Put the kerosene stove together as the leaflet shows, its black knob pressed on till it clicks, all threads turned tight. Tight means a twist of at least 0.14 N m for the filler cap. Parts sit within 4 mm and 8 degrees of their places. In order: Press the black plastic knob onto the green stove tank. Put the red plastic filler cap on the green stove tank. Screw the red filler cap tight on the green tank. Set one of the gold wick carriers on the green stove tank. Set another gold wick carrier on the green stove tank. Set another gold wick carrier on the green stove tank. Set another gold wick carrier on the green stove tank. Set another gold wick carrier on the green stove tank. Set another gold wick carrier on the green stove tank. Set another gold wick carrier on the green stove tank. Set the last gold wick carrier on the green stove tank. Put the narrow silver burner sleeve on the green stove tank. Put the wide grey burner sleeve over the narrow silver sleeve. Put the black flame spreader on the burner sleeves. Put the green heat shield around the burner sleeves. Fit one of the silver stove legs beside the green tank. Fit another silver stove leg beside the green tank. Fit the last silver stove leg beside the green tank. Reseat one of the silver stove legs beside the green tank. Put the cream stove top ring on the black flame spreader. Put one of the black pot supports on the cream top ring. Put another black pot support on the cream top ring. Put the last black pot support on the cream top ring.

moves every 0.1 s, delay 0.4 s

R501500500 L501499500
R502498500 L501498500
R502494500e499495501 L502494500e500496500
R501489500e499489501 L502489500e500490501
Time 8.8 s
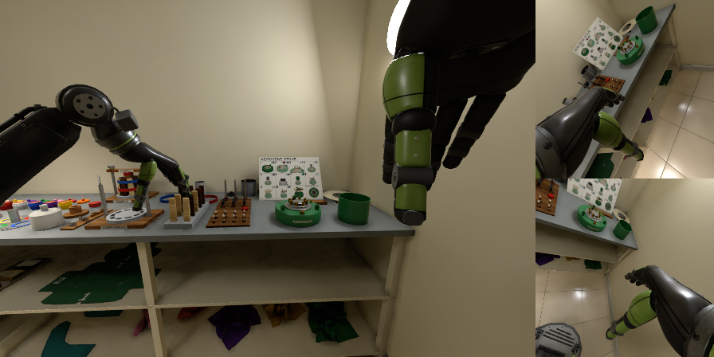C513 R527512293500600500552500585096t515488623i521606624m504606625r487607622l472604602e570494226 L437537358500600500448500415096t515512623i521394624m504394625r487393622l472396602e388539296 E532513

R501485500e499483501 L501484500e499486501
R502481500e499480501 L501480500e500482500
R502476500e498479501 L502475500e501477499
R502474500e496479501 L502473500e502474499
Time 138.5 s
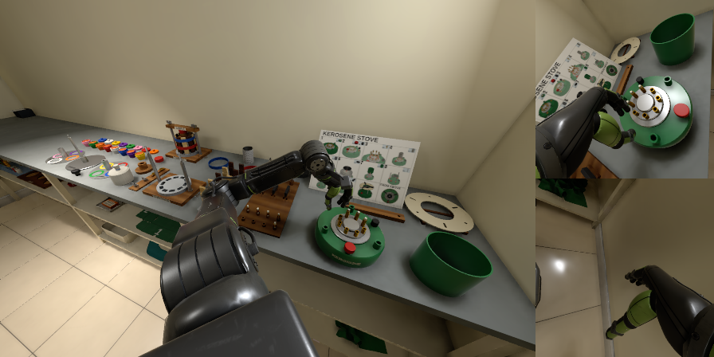C535 R576735177497597478588513546096t515488623i521606624m504606625r487607622l472604602e506632156 L553607362502600498407501462034t515477624i524429626m506429625r490460566l479460559e464591355 E566535

L445525506500499502500
L454528504501499502500
L465527503
L473524503500499501500
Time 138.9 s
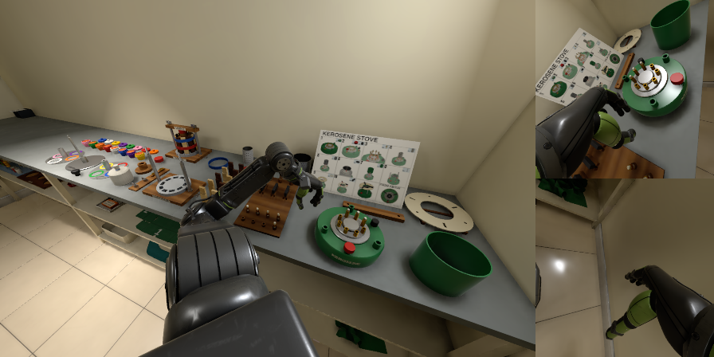C535 R576735177497597478588513546096t515488623i521606624m504606625r487607622l472604602e506632156 L530609366502600499408502461034t515477624i524429626m506428625r490460566l479461559e450603342 E566535

L480520502
L486518501
L493515500
L498511500
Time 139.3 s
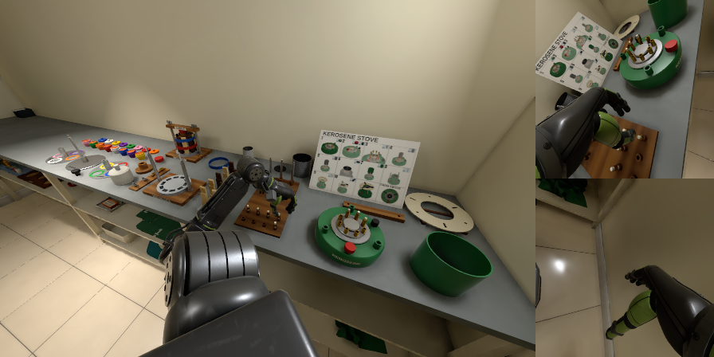C535 R576734177498597478588513546096t515488623i521606624m504606625r487607622l472604602e506632156 L511620368501600500408501461034t515477624i524429626m506428625r490460566l479461559e440614325 E566535

L500507500
hold
hold
hold
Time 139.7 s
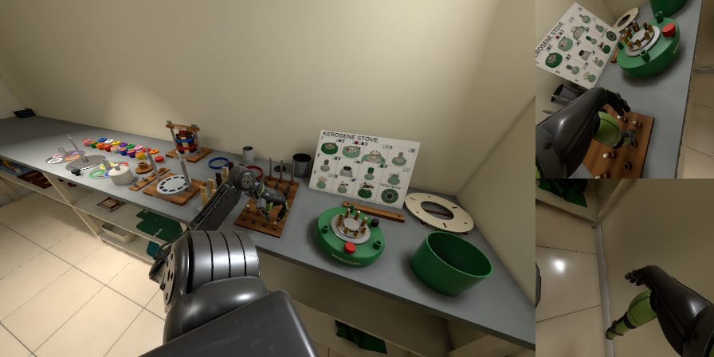C535 R576734177498597478588513546096t515488623i521606624m504606625r487607622l472604602e506632156 L506628369501600500408501460034t515477624i524429626m506428625r490460566l479461559e437617317 E566535

hold
hold
L503500500
hold
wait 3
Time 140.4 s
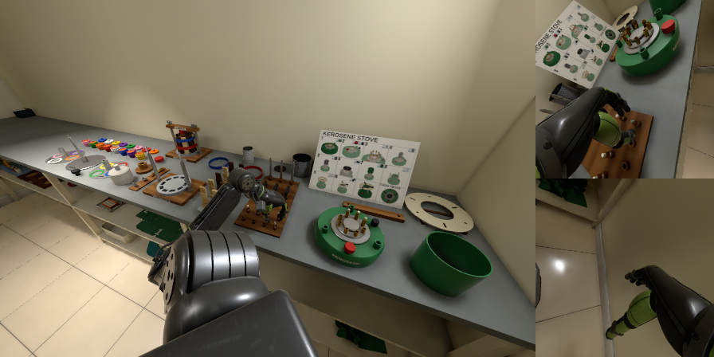C535 R576734177497597478588513546096t515488623i521606624m504606625r487607622l472604602e506632156 L506629369500600500408500460034t515477624i524429626m506428625r490460566l479461559e437618316 E566535

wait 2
L502506499t500498500i500502500m500501500
L502513499t501494499i500504499m500503499r500500498l500500499
L501516499t500499500i500502500m500501500r500500499l500501500
L501514500t500495499i500503499m500503499r500500499l500500499
L501509500t500501500i500499500m500500501r500500501l500500501
Lt500496500i500502500m500502500r500500499l500500499
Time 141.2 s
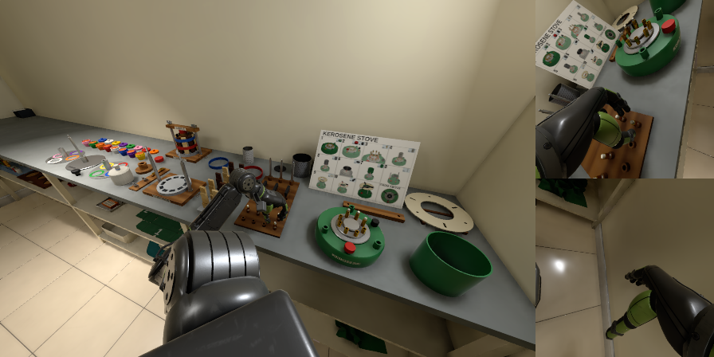C535 R576734177497597478588513546096t515488623i521606624m504606625r487607622l472604602e506632156 L506629369500600500408501460034t515477624i524429626m506429625r490460566l479461559e437618315 E566535

Lt500500501m500502501r500500501l500500501
Lt500498500i500501500m500502500r499500500
Lt500497500i500504500m500505500r500500501
Lt500496500i500504500m500505500
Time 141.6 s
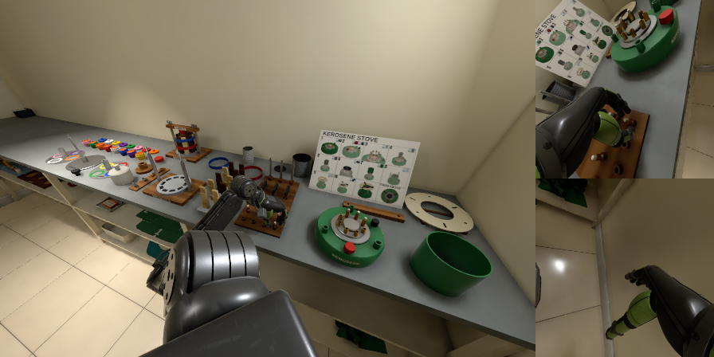C535 R576734177497597478588513546096t515488623i521606624m504606625r487607622l472604602e506632156 L506636369501600500408501460026t515473624i524432625m506431625r490460565l479461559e437620312 E566535

Li500504500m500505500
Lt500497500i500504500m500505500
Lt500497500i500504500m500505500
Lt500497500i500504500m500505500
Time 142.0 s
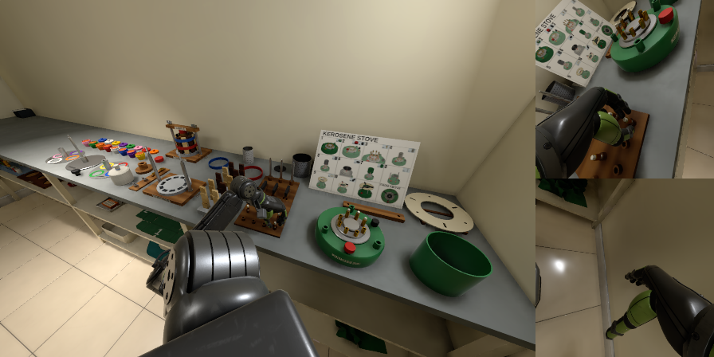C535 R576734177497597478588513546096t515488623i521606624m504606625r487607622l472604602e506632156 L506636369500600500408501460020t515470624i524435625m506435625r490460566l478461560e437620312 E566535

Lt499497500i500505500m500505500
Lt499496500i500505500m500505500
Lt500498500i500505500m500501500
Lt500501500i500505500
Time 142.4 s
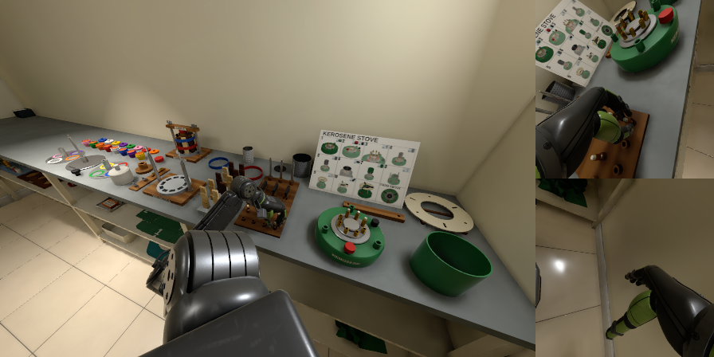C535 R576734177497597478588513546096t515488623i521606624m504606625r487607622l472604602e506632156 L506636369500600500408501460012t516467624i524440625m506441625r490460566l478461560e437620312 E566535

Lt500497500i499501500m500503499
Lt500492498i499502499m500505498r500500499l500500499
Lt501489497m500506498r500500497l501500497
Li499503499
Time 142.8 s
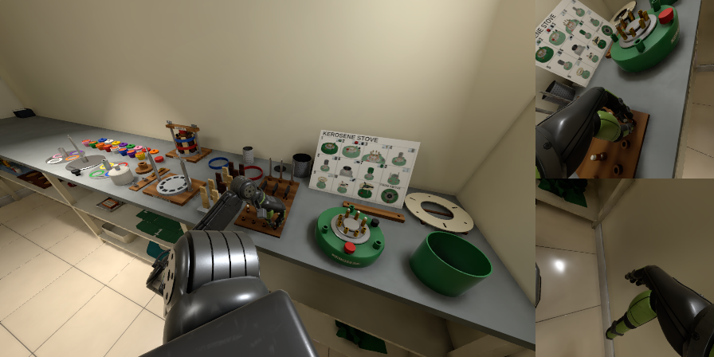C535 R576734177497597478588513546096t515488623i521606624m504606625r487607622l472604602e506632156 L506636369500600500408501460006t515465625i524445626m506444626r490460566l478461560e437620312 E566535

Lt500492497i499503498r500500497l501499497
Li499504498r500500497l501500498
Lr500500497l500500498
L501497499r500500497l500500498
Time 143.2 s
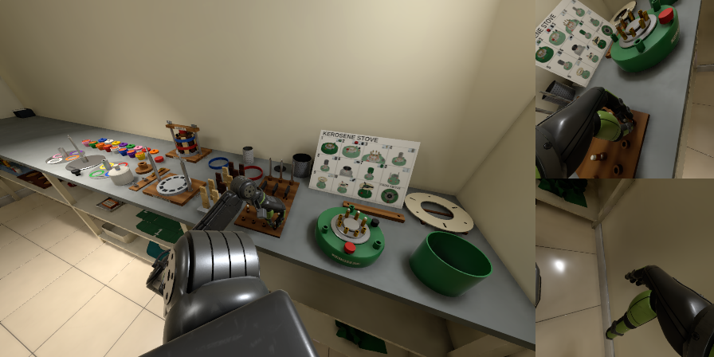C535 R576734177497597478588513546096t515488623i521606624m504606625r487607622l472604602e506632156 L506636369500600500408501460004t515464625i524445626m506445626r490460565l479461558e437620312 E566535

L501487499
L502478499501500498500i499503499m500505497r500499497l500499498
L505478499504500491500
L511482498507500485500
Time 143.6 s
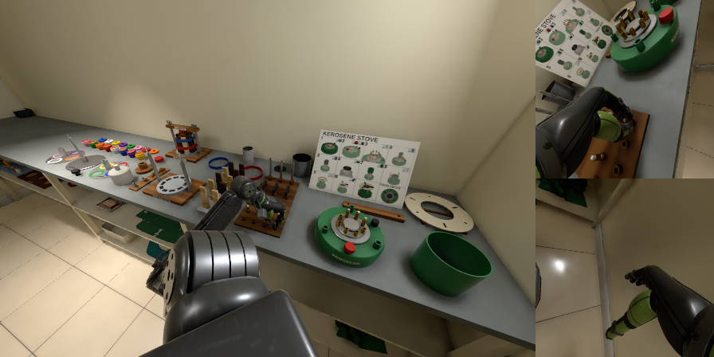C535 R576734177497597478588513546096t515488623i521606624m504606625r487607622l472604602e506632156 L506636369500600500408501460004t515464624i524445625m506445626r490460561l479460555e437620312 E566535

L530483497507500486500r499499499l500499499
L550479497505500489500
L561476497503500493500e532505529
L563476498r500499499l500500499e537499538
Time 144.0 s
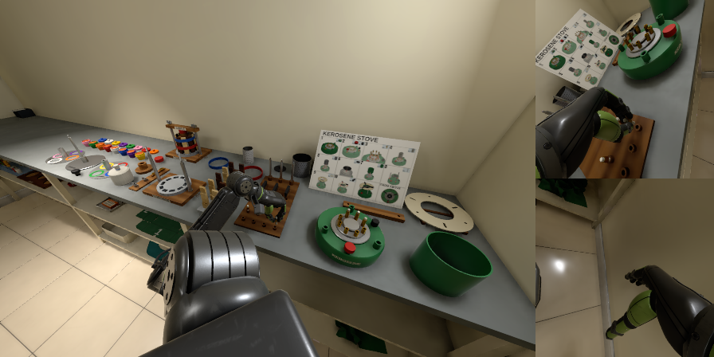C535 R576734177497597478588513546096t515488623i521606624m504606625r487607622l472604602e506632156 L508628369510599504409510460004t515464624i524445625m507445626r490459558l479459553e437620312 E566535

L563475497t500491497i499504498m499506497e540491544
L562475497499499501500t500489497i499505498m499507497r500499499e543485545
L557477497498499503500r500499499e545481543
L550480497498500505500e545478538
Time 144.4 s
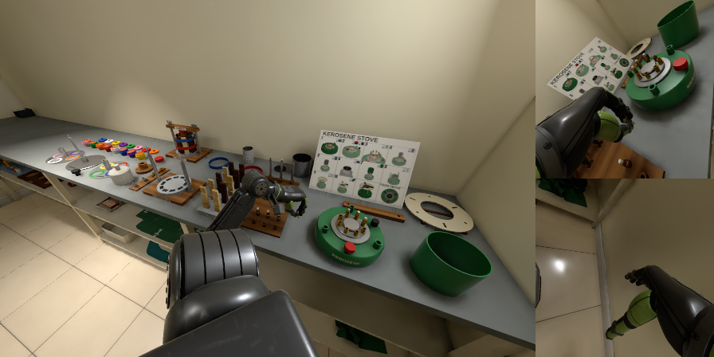C535 R576734177497597478588513546096t515488623i521606624m504606625r487607622l472604602e507632156 L526620368523597510411526461004t515464624i524445625m507445626r490458557l478458552e447624317 E566535

L538485498496500508500e542476531
L526490499494499512500
L515498499494500512500
L508505499496500509500t499493498i499503500m500505498
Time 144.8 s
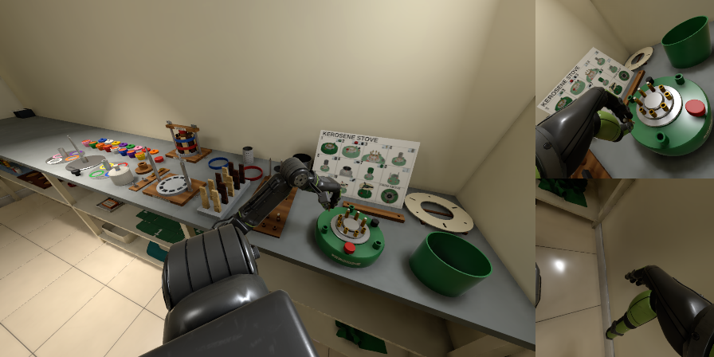C535 R576735177497597477588513546096t515488623i521606624m504606625r487607622l472604602e506632156 L555609366520597509411522461003t515463624i524445625m506445626r490457556l478459551e466618336 E566535

L503512499498500505500
L501516499499500502500i499503499
L500513499
L500505499
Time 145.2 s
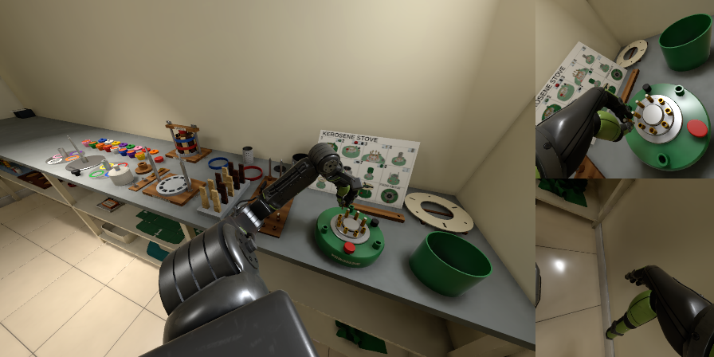C535 R576735177497597477588513546096t515488623i521606624m504606625r487607622l472604602e506632156 L564607366504600502409504459003t515463624i524445625m506445626r490457556l478459551e481608347 E566535

hold
L500499499
hold
hold
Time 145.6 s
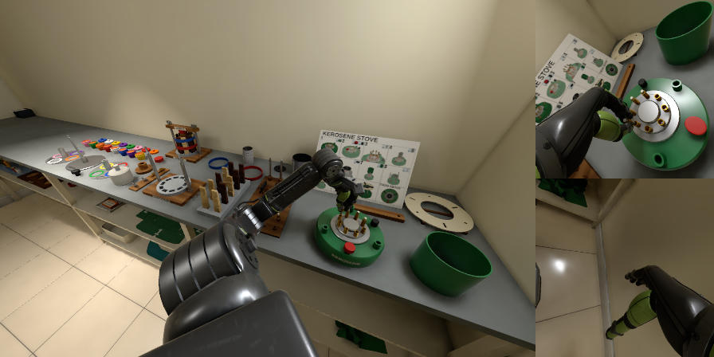C535 R576735177497597478588513546096t515488623i521606624m504606625r487607622l472604602e506632156 L565613366501600500409501459004t515464624i523445625m506445626r490457556l478459551e482609346 E566535

hold
hold
hold
L499499499
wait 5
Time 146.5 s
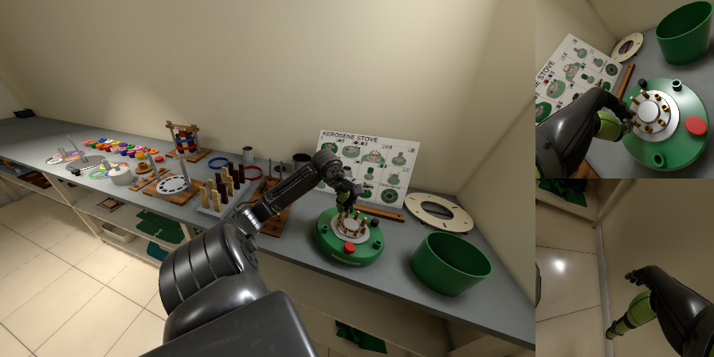C535 R576735177497597477588513546096t515488623i521606624m504606625r487607622l472604602e506632156 L564613366501600500409501459004t515464624i523445625m506445626r490457556l478459551e482609346 E566535

hold
L501501499502500501500
L503504499503500502500
L503507500503500501500
L501509500
L500510499
L500509499
L500506499
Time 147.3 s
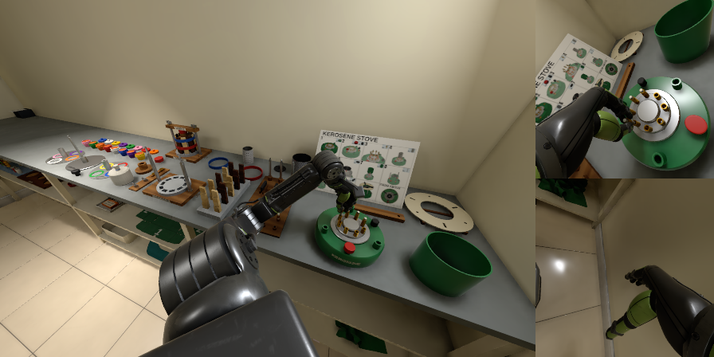C535 R576735177497597477588513546096t515488623i521606624m504606625r487607622l472604602e506632156 L565614366499600503409500459004t515464624i523445625m506445626r490457556l478459551e482609346 E566535

L500503499
hold
hold
Lt500494498i500502499m500504498
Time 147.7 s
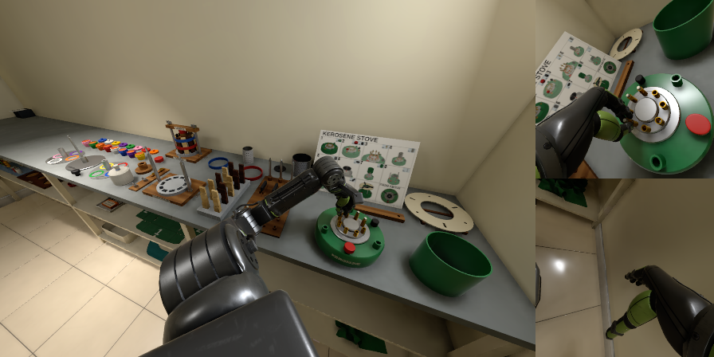C535 R576735177497597478588513546096t515488623i521606624m504606625r487607622l472604602e506632156 L565618366499600504409501459004t515464624i523445625m506445626r490457556l478459551e480611345 E566535

Lt500498500i500501500m500502500
L500498499t500501500i500499500m500499500
Lt500503500i500497500m500497500
L500498500t500505500i500495500m500495500
L500495500t500515500i500483500m500483499r500502504l500500503
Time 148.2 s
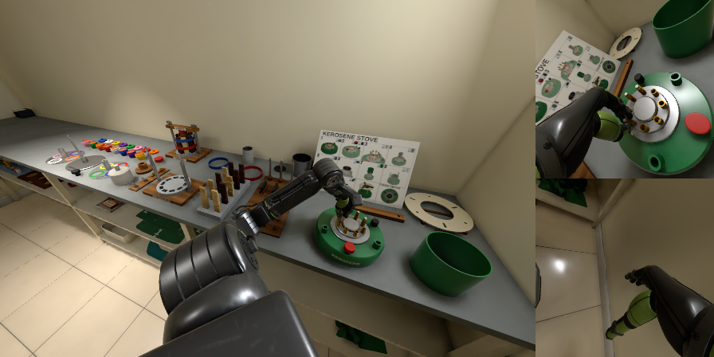C535 R576735177497597478588513546096t515488623i521606624m504606625r487607622l472604602e506632156 L565620366499600504409501459004t515464624i524445625m506445626r490457556l478459551e480611344 E566535

L500486499t500511500i500486500m500486499r500501504l500501503
L499478499m500491499r500502507l501502506
L494480501500498500500i500498500l501501503
L487488503500496500500r500500503l500500503
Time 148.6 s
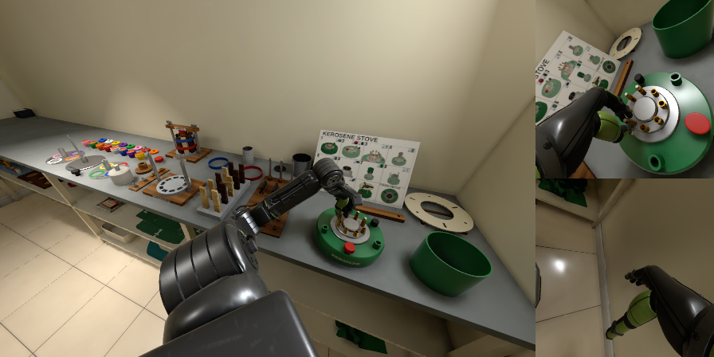C535 R576735177497597478588513546096t515488623i521606624m504606625r487607622l472604602e506632156 L565619366499600504409501459009t515466625i524443625m506442626r490457556l478459551e480611344 E566535

L477497506500493500500m500501500r500500502l500500502
L465504509499490500500r500500502
L453508513499486500500
L444510516499483500500r500500502l501500501e460512482
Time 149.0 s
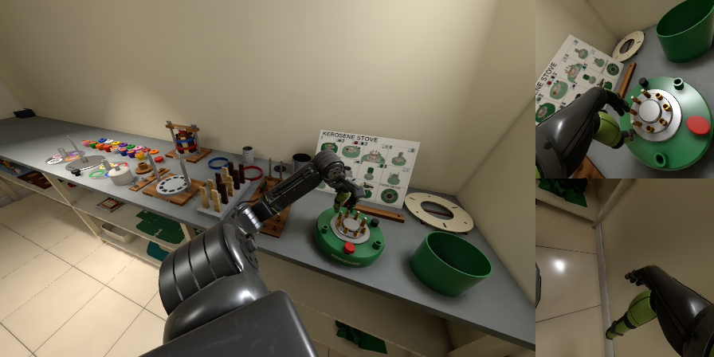C535 R576735177497597478588513546096t515488623i521606624m504606625r487607622l472604602e506632156 L564612366499600504409501458035t515478625i524429625m506428625r490460563l478460556e481608347 E566535

L439510517500482500500r500500501e462515476
L437510517500481500500
L437510517499481500500
L437511517499481501500l500501501
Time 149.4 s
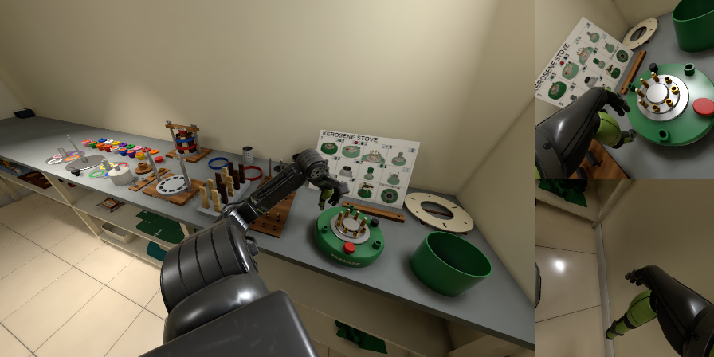C535 R576735177497597478588513546096t515488623i521606624m504606625r487607622l472604602e506632156 L552613370500600503415501447034t515478625i524429625m506429625r490460565l478460558e469610344 E566535

L437511517499480501500
L438510517499481501500
L444510516499483500500
L452509513500485500500
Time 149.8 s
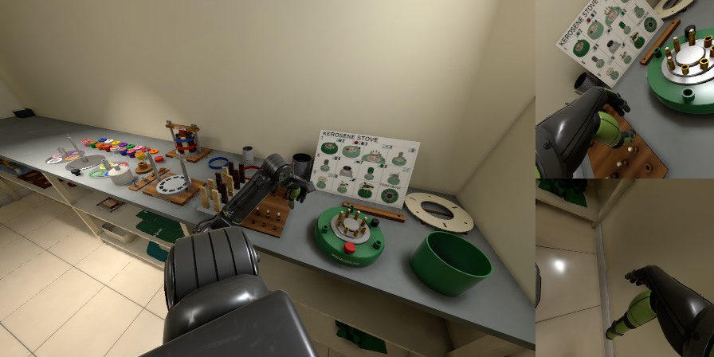C535 R576734177497597478588513546096t515488623i521606624m504606625r487607622l472604602e506632156 L523618379501600502435502424034t515478625i524429625m506429625r490460566l479460559e454616332 E566535

L461507511500488501500
L469506509500490501500
L477506507500492500500
L483506505500495500500
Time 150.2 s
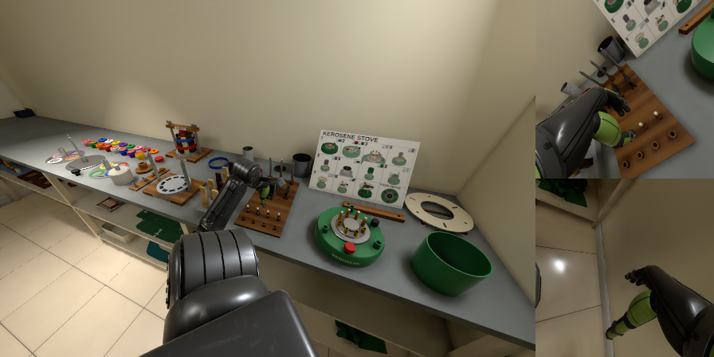C535 R576734177497597478588513546096t515488623i521606624m504606625r487607622l472604602e506632156 L499621386500600501456501410034t515478625i524429625m506429625r490460566l479461560e445620321 E566535

L490507502500497501500
L496509500500498501500
L500507500
L501503500
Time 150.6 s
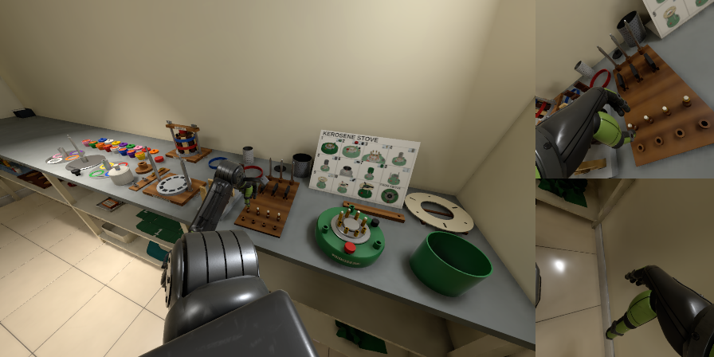C535 R576734177498597478588513546096t515488623i521606624m504606625r487607622l472604602e506632156 L481625391501600500474501404034t515478625i524429625m506429625r490460566l479461560e443621316 E566535

hold
hold
hold
hold
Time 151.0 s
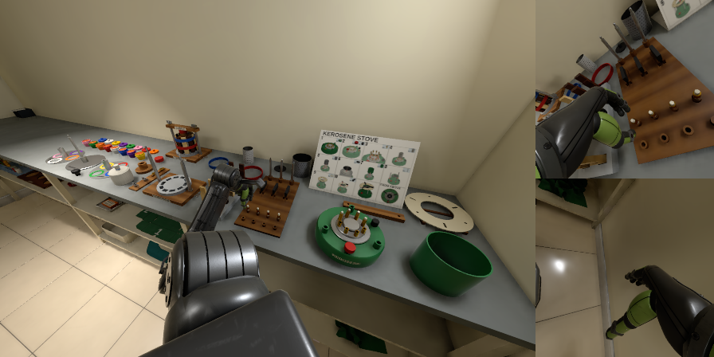C535 R576734177498597478588513546096t515488623i521606624m504606625r487607622l472604602e506632156 L478629392500600500477501403034t515478625i524429625m506429625r490460566l479461560e442622313 E566535

hold
L503499500
hold
hold
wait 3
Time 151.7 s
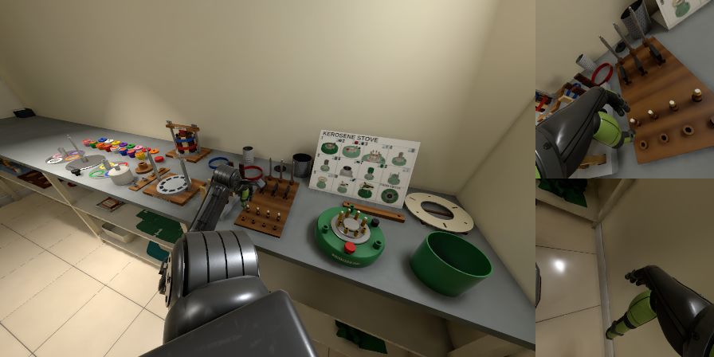C535 R576734177498597478588513546096t515488623i521606624m504606625r487607622l472604602e506632156 L478629392500600500477500403034t515478625i524429625m506429625r490460566l479461560e442622313 E566535

hold
L502506500t500497500i500501500m500501500
L503512501501500500500t501492498i500504499m500503499r500500499l500499498
L503514501t500497500i500501500m500501500r500501500l500499500
L502514500t500495499i500503499m500503499r500500499l500500499
L501509499t500501500i500499500m500500501r500500501l500500501
Lt500496499i500503500m500502500r500500499l500500499
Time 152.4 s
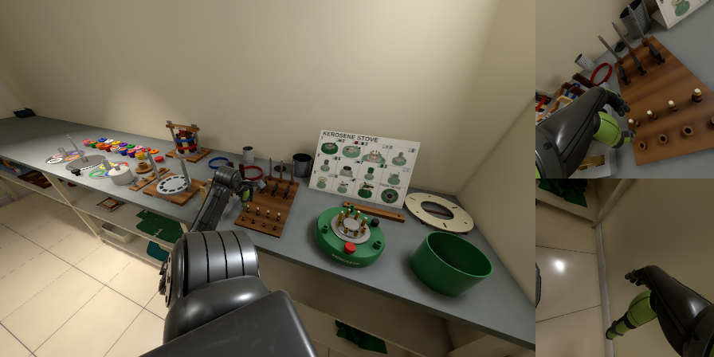C535 R576734177498597478588513546096t515488623i521606624m504606625r487607622l472604602e506632156 L478631392500600501477501403032t515477625i524429625m506430625r490460566l479461560e442623313 E566535

Lt500501500i500499500m500499500r500500501l500500501
Lt500496500i500501500m500502499r500500499l501500499
Lt500499501i500504500m500504500r500500501l501500501
Lt500498501i500503501
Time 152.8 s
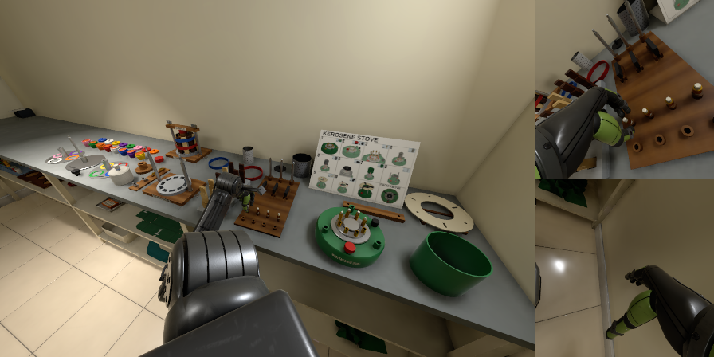C535 R576734177497597478588513546096t515488623i521606624m504606625r487607622l472604602e506632156 L479636392500600501477501403025t515472624i524432625m506432625r490460566l478461559e443625310 E566535

Lt500498501i500504501m500504501
Lt500496500i500505500m500504500
Lt500495500i500506500m500505500
Lt500495500i500506500m500505500
Lt500496500i500506500m500505500
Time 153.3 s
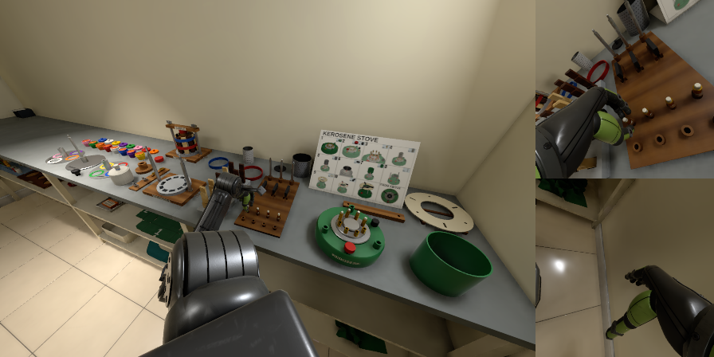C535 R576734177498597478588513546096t515488623i521606624m504606625r487607622l472604602e506632156 L479636392500600501477501403021t515470624i524434625m506435625r490460566l479461559e443625309 E566535

Lt499495500i500507500m500505500
Lt499500500i500507500m500501500
Lt500496499i499502499m500501499r500500499
Lt501491497i499502498m500503498r500500498l500500498
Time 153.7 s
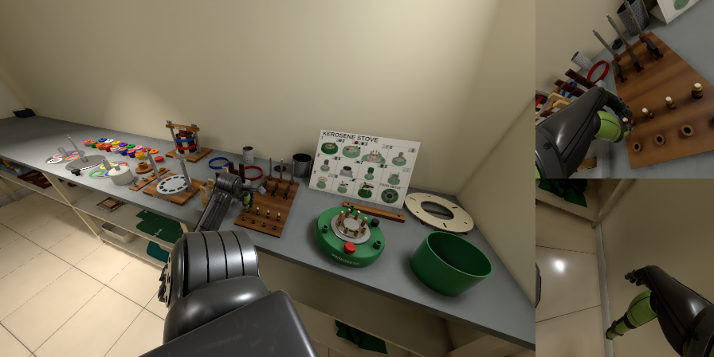C535 R576734177497597478588513546096t515488623i521606624m504606625r487607622l472604602e506632156 L479636392500600501477501403011t515466625i524440626m506440625r490460566l479461560e443625309 E566535

Lt501488496i499502498m500505498r500500497
L501499500t501491497m500504498r500500497l500500497
Lt501491497i499505498m499507498r500500497
Lr500500497l501500498
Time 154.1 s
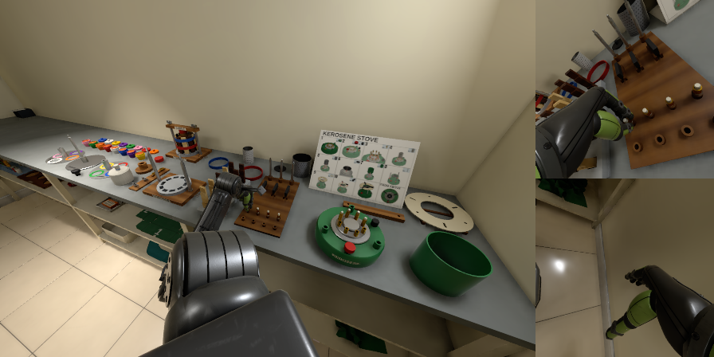C535 R576734177497597478588513546096t515488623i521606624m504606625r487607622l472604602e506632156 L479636392500600501477501403005t515464625i524446627m506442626r490460566l479461560e443625310 E566535

Lr500500497l501499498
hold
L502497499r500500497l500500498
L502488499
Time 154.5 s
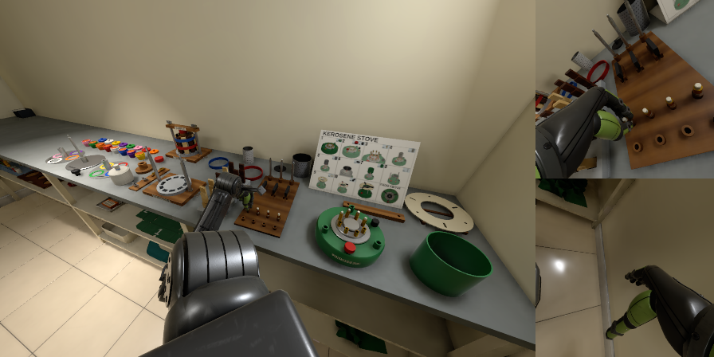C535 R576734177498597478588513546096t515488623i521606624m504606625r487607622l472604602e506632156 L479636393500600501477501403003t516462624i524446626m506442626r490460563l479461557e443625310 E566535

L502478499r500499498l500500498
L508474497500502500500
L516474494500504500500
L526472490500507500500t500491498r499499499l500499499
